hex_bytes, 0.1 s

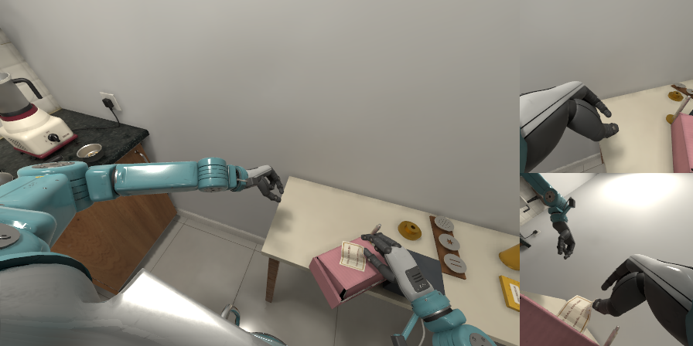R 265 493 221, -26 59 76, -19 -81 56, 13, tips 15 25 125, 15 63 125, 7 43 74. L 56 484 370, 61 77 -21, -33 0 -94, 7, tips 15 -31 124, 15 -63 125, 7 -43 74. Base. Camera 1468, 0 73 69, 100 0 0

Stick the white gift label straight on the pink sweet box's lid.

800800800800800800ED6800800800800800800800800800800800800800800800EC5800800800800800800800800800800800800
